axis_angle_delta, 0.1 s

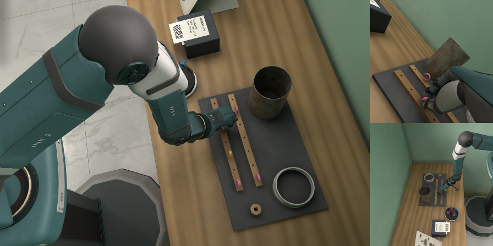R 525 131 45, 11 3 -99, 96 24 11, 0, tips 15 39 125, 24 53 126, 7 55 126. Base. Camera 418 -187 945, 1 36 -93, 97 -22 -8

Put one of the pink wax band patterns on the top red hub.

position: -0.1 0.0 0.1; rotation: -0.68 0.59 -0.44 0.1; gripper: 0.0; thumb: 0.1 0.8 -0.3; index: -0.1 -0.5 -0.2; middle: -0.1 -0.5 -0.2
base: 0.0 0.0 0.0
